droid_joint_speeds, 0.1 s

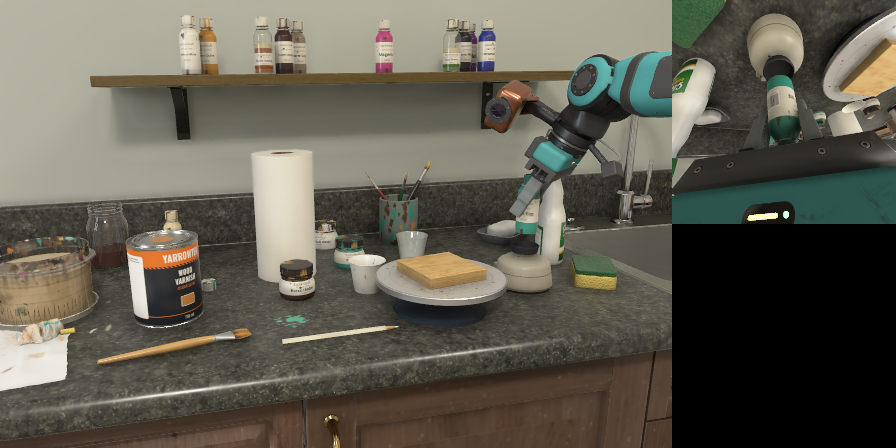R joints 2 -18 110 18 63 -37, 572 38 139, 43 25 -87, -50 87 0, 34. Camera -156 655 337, 91 -34 -24, -36 -93 -2

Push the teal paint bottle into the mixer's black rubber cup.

[-0.01, 0.00, 0.05, 0.00, -0.05, 0.00, 1.00]
